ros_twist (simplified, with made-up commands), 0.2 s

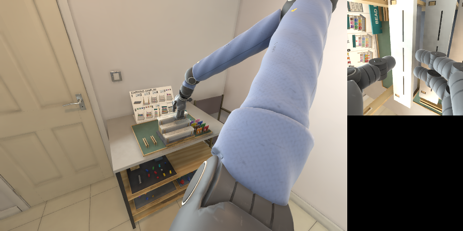R 491 -862 198, 44 -30 -84, -65 53 -54, 31, tips 0 -27 177, 15 26 178, -15 26 178. Base. Head -62 28. Camera 94 -89 653, 41 -77 -48, -88 -47 0

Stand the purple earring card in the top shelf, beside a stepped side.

twist: {linear: {x: -0.033, y: -0.036, z: 0.014}, angular: {x: 0.54, y: -0.19, z: -0.82}}
gripper: {position: 0.021}
thumb: {thumb_x: 0.000, thumb_y: -0.031, thumb_z: 0.000}
index: {index_x: 0.000, index_y: 0.034, index_z: 0.001}
middle: {middle_x: 0.000, middle_y: 0.034, middle_z: 0.001}
cmd_vel: {linear: {x: 0.000, y: 0.000}, angular: {z: 0.00}}
head: {pan: 0.00, tilt: 0.00}
